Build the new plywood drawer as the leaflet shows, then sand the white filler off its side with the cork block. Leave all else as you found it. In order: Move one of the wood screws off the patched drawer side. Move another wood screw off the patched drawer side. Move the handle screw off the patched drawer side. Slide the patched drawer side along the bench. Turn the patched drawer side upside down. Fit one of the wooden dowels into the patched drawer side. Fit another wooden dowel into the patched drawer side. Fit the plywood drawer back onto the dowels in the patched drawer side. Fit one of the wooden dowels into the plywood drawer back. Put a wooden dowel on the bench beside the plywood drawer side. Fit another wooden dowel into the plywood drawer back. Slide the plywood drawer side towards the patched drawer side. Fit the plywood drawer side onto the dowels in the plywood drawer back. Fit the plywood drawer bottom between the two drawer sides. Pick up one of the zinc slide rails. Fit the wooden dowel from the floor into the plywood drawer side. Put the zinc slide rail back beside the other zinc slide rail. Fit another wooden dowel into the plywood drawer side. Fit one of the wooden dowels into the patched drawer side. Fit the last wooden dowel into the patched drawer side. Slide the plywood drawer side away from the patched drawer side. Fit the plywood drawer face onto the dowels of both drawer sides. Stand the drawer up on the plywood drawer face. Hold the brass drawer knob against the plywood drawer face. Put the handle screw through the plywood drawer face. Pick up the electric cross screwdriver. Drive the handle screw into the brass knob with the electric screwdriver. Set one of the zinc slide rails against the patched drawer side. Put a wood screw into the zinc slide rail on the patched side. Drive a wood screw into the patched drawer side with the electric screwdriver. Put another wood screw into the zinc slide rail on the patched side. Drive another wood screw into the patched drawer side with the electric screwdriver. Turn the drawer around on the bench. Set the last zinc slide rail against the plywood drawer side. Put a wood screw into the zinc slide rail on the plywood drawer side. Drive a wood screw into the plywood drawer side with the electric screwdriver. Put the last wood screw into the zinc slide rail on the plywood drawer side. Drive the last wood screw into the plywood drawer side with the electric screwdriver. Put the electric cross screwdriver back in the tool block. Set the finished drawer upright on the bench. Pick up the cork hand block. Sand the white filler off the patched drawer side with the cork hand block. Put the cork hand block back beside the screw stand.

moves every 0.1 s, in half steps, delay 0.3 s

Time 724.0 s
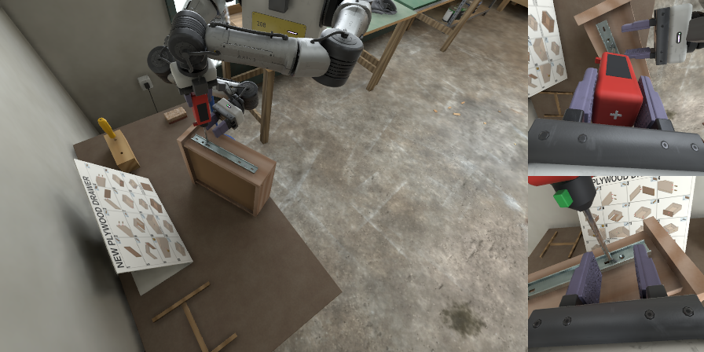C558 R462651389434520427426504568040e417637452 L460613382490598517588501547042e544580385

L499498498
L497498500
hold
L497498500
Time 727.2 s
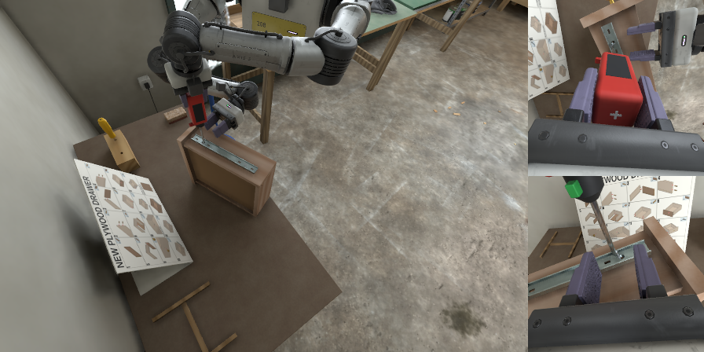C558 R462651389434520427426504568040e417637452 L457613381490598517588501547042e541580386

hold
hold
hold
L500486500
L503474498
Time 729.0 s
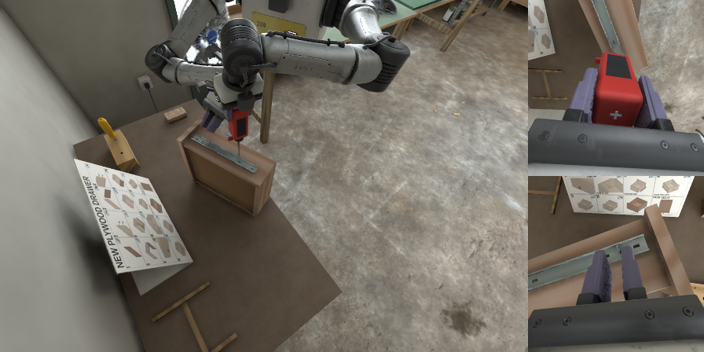C558 R460648386450566444423497564016e415636453 L490607363490598517588501547042e570579380

R495498496558494460500e486432478 L508496494
R497498500558492460500e490434480
R497496500556492459500e497440480
R497498500552494462500e505444476
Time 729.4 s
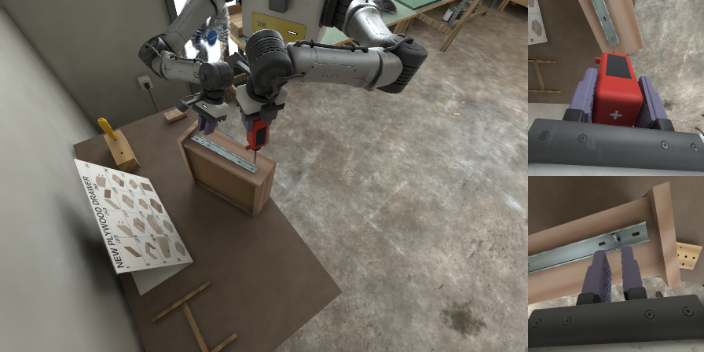C558 R459649385473592472420495559016e412627450 L500607357490598517588501547042e578579379

R499502498545496467500e511452477
R499514498529498479500e509470486
R497526500515498489500e505486494
R500522503e500496500
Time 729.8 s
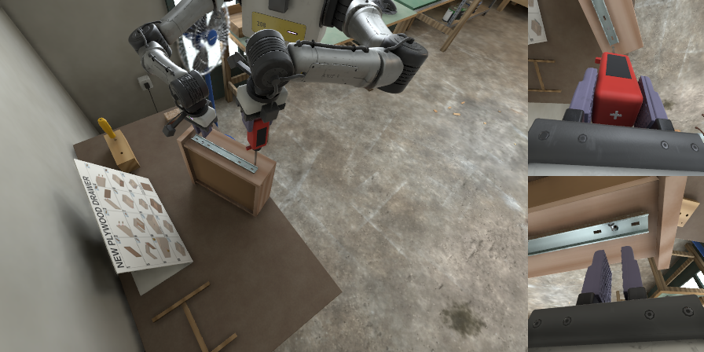C558 R458649385505598517415496552016e412614445 L500607357490598517588501547042e579579379

R500508500e500498500
hold
hold
R500508500
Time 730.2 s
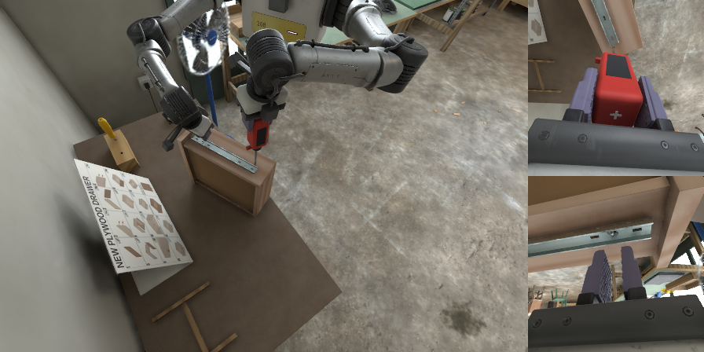C558 R458652385515594532413497550016e413610443 L500607357490598517588501547042e578579380

R500514500
R500516500
R500514500
R500510500
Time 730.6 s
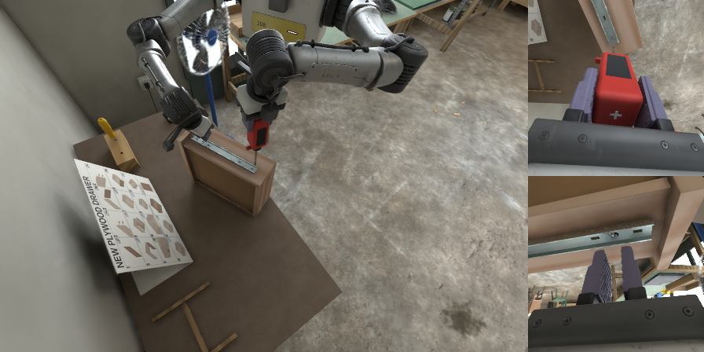C558 R458653385515594531413497550016e413610443 L500607357490598517588501547042e579579379

hold
hold
hold
R500502500
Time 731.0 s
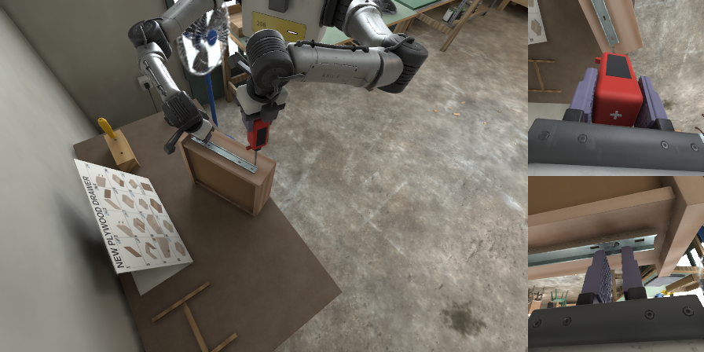C558 R458656385515594531413497550016e414611443 L500607357490598517588501547042e579579379

R500506500
R499508498
R499508498
hold
hold
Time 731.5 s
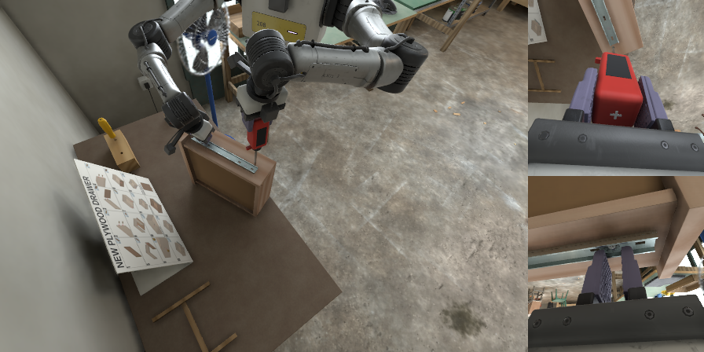C558 R458657385515594531413497550016e414612443 L500607357490598517588501547042e579579379

hold
hold
R500500500500500500496
hold
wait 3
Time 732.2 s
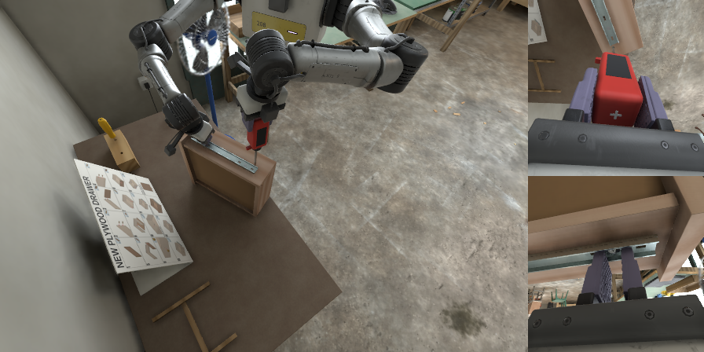C558 R458658385515594531413497550016e414612443 L500607357490598517588501547042e579579379

hold
R500500500500500500497
hold
R500500500500500500497
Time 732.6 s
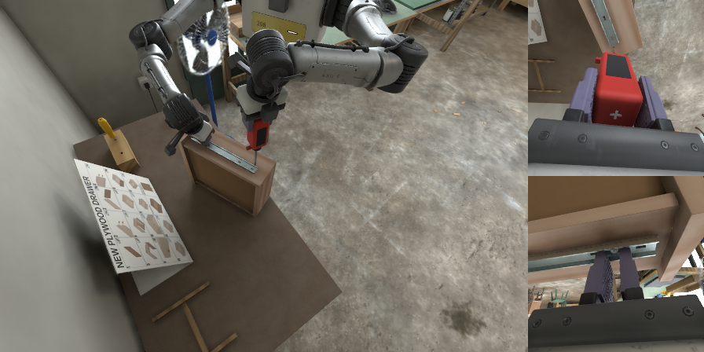C558 R458658385515594531413497550012e414612443 L500607357490598517588501547042e579579379

hold
hold
hold
R500498497
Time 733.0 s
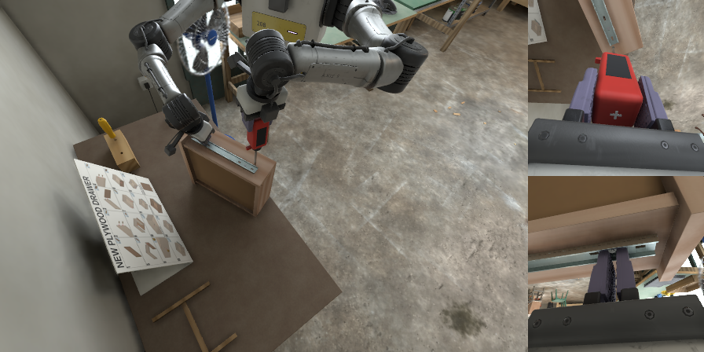C558 R458658385515594531413497550003e414612443 L500607357490598517588501547042e579579379

R500494500
R500486500
R502478499
R503476500
R502480503
R501486502
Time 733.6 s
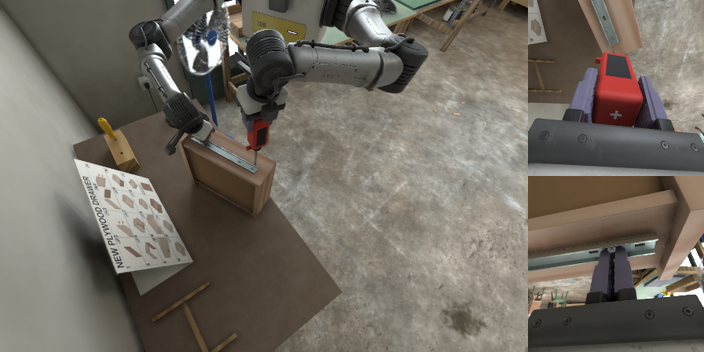C558 R458657385515594531413497550003e413612443 L500607357490598517588501547042e579579379

hold
hold
hold
R507506512489500508500
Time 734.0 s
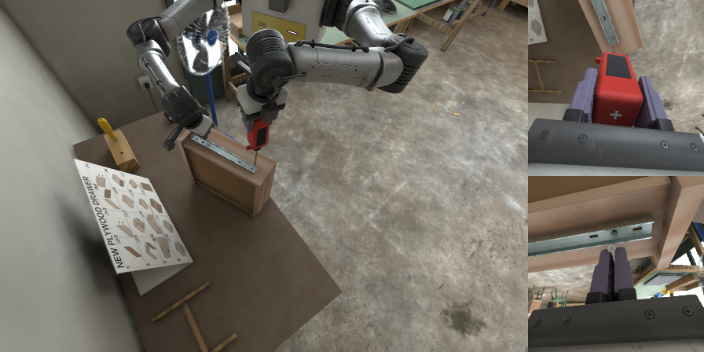C558 R458652386515594531413497550003e413610443 L500607357490598517588501547042e579579379

R512512523476500515500
R517516530470500517500
R516514528470498517500e474494519
R510514517475498513500
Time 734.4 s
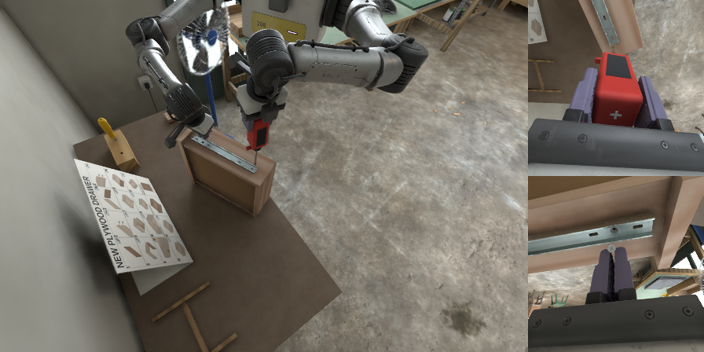C558 R459653387511596526413497550003e412610444 L500607356490598517588501547042e579579379

R504516509482500509500
R502516503488500507500
R500514500492500506500
R499508498
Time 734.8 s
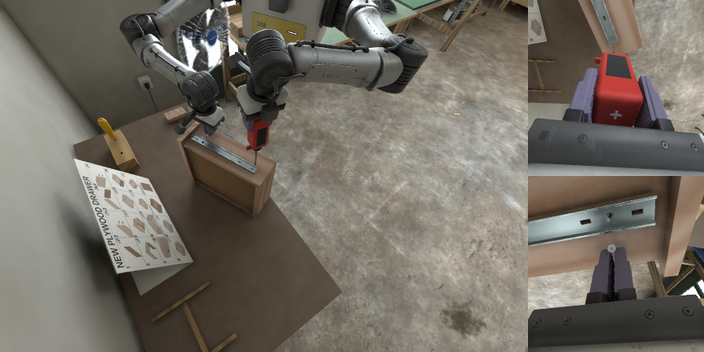C558 R462656392500600506413497550003e406610449 L500607357490598517588501547042e579579380

R499506498
R499504498
R499504498
R499506498
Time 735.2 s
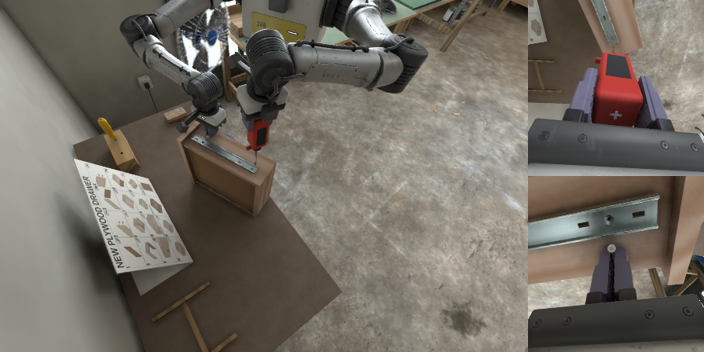C558 R462659392497600501414497550003e406611449 L500607357490598517588501547042e578579380

R499506498
R499506498
hold
hold
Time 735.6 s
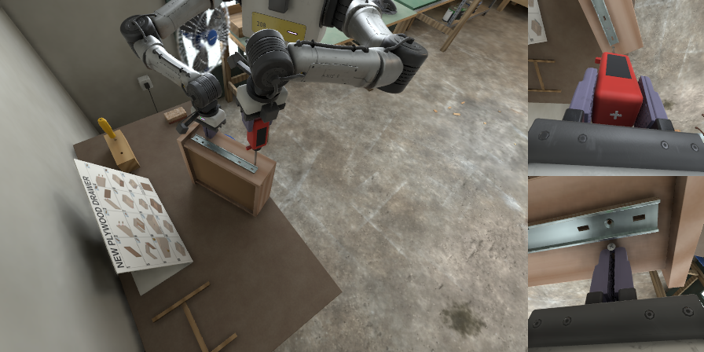C558 R462660392497600501414497550003e406611450 L500607357490598517588501547042e578579380

hold
R500506500
L500498500
R500508500
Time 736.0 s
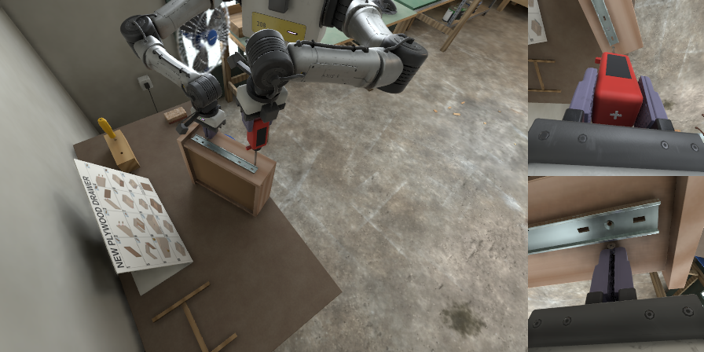C558 R462660392497600501414497550003e406611449 L500607357490598517588501547042e578579380

hold
R500510500
R500510500
R500512500502500499506
